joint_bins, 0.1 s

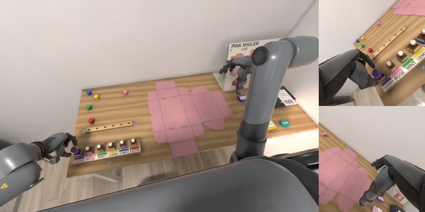R joints 6 15 24 138 25 -111 -3, 436 -381 321, 0 0 -100, 100 0 0, 96, tips 17 -13 122, 29 106 123, 6 107 125, -18 107 121. L joints -31 85 -18 131 24 -33 53, 373 339 106, -10 0 -99, -98 17 10, 18, tips 17 -22 124, 26 -70 125, 6 -44 74, -13 -40 67. Torso joints 770. Base. Camera 119 -15 713, 54 -12 -83, -21 -98 0

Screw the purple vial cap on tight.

128 128 128 127 128 128 128 255 128 128 128 128 128 128 128 128 128 128 128 128 134 105 124 130 112 92 155 49 128 128 128 128 128 128 128 128 128 128 128 128 128 128 128 128
